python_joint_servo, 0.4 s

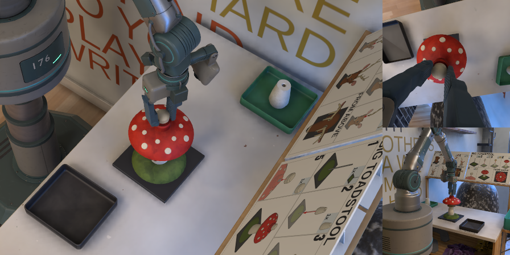R joints -3 33 107 0 40 25, 561 25 217, 0 0 -100, 38 92 0, 30. Torso joints 318. Camera 997 -574 1317, -29 46 -84, 77 63 8
arm.servo_j([-0.048, 0.570, 1.861, -0.005, 0.704, 0.441])
arm.gripper.move(0.030)
torso.move(0.318)

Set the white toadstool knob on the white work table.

arm.servo_j([-0.045, 0.550, 1.900, -0.003, 0.693, -0.476])
arm.gripper.move(0.020)
